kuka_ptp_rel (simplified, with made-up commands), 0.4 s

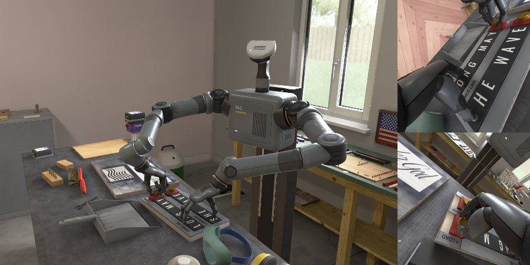R joints 70 47 -73 75 116 -100 -121, 538 -181 54, 0 0 -100, -95 30 0, 20, tips 17 28 123, 25 64 124, 6 64 125, -13 40 64. L joints 57 62 -68 101 -114 42 -160, 544 79 44, 2 0 -100, -80 61 -2, 96, tips 18 9 122, 29 -106 123, 6 -107 124, -18 -107 121. Torso joints 723. Base. Camera 1368 845 674, -70 -66 -27, -69 73 1

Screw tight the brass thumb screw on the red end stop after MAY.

R: PTP_REL {A1 -3.63, A2 7.73, A3 2.37, A4 6.11, A5 4.87, A6 13.93, A7 20.37}
R: GRIP(4.2)
R: SET_thumb({thumb_x -0.8, thumb_y 1.0, thumb_z -0.5})
R: SET_index({index_x 0.0, index_y -1.5, index_z -0.5})
R: SET_middle({middle_x 0.0, middle_y -2.0, middle_z -0.5})
R: SET_ring({ring_x -0.1, ring_y 0.1, ring_z -4.6})
L: PTP_REL {A1 -0.11, A2 -0.20, A3 -0.12, A4 -0.21, A5 -0.19, A6 -0.16, A7 0.02}
L: SET_thumb({thumb_x -0.2, thumb_y 3.1, thumb_z 0.2})
L: SET_middle({middle_x 0.0, middle_y 0.4, middle_z 1.1})
SET_torso({t1 2.1})
